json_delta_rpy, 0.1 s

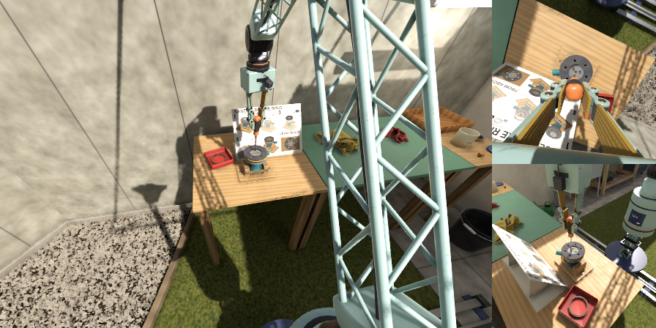R 850 -4 309, 0 -1 -100, -27 96 -1, 31. Base. Camera 62 194 778, 73 -14 -67, -19 -98 0

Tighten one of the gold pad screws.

{"arm": {"position": {"x": -0.8, "y": -0.7, "z": 4.0}, "rotation": {"roll": 0.1, "pitch": -0.2, "yaw": 1.3}, "grip": 0.01}}
